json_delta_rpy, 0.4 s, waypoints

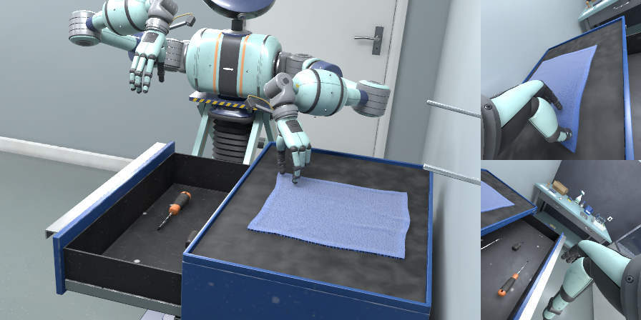R 517 -88 342, 0 0 -100, 100 0 0, 96, tips 15 -12 123, 21 106 124, 4 106 125, -13 107 122. L 605 321 184, 0 1 -100, -71 -70 -1, 28, tips 15 -17 125, 15 -76 126, 6 -44 74, -10 -40 66. Camera 1979 574 779, -89 -25 -38, -29 96 6

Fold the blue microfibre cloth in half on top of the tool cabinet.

{"left": {"position": {"x": 0.0, "y": -0.2, "z": -4.8}, "thumb": {"thumb_x": 0.2, "thumb_y": 0.2, "thumb_z": 0.2}, "index": {"index_x": 0.0, "index_y": -0.2, "index_z": 0.0}, "middle": {"middle_x": 0.0, "middle_y": 0.0, "middle_z": 0.1}, "ring": {"ring_x": 0.0, "ring_y": -0.3, "ring_z": -0.3}}}
